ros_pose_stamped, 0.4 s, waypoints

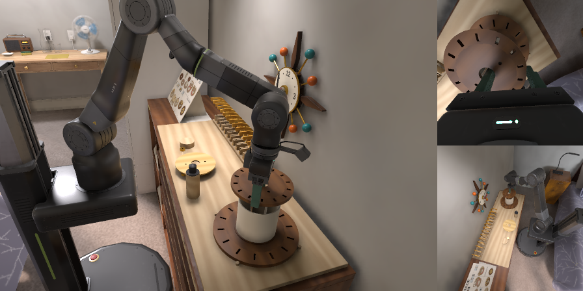R 479 -366 202, -1 0 -100, -60 -80 0, 69. Base. Camera 196 -855 655, 28 82 -49, 95 -31 4
pose: {position: {x: 0.4793, y: -0.3660, z: 0.2019}, orientation: {x: 0.949, y: -0.316, z: -0.005, w: 0.000}}
gripper: {position: 0.0688}
base: {forward: 0.0000, left: 0.0000, turn_left: 0.000}

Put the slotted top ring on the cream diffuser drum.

pose: {position: {x: 0.4785, y: -0.3661, z: 0.1938}, orientation: {x: 0.949, y: -0.316, z: -0.001, w: -0.001}}
gripper: {position: 0.0590}
base: {forward: -0.0001, left: 0.0001, turn_left: 0.000}
